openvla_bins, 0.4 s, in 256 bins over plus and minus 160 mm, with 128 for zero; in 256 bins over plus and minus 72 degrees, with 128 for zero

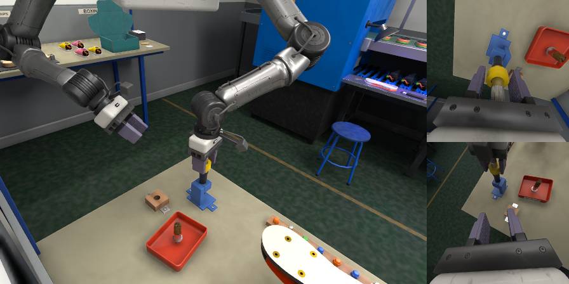R -210 -27 692, 70 64 32, -12 55 -83, 36. L -26 60 721, -9 82 56, -51 45 -73, 46. Base. Camera 1430, 8 -82 -56

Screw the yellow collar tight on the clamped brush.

128 128 128 128 128 128 96 128 127 128 135 59 81 125 128 128 128
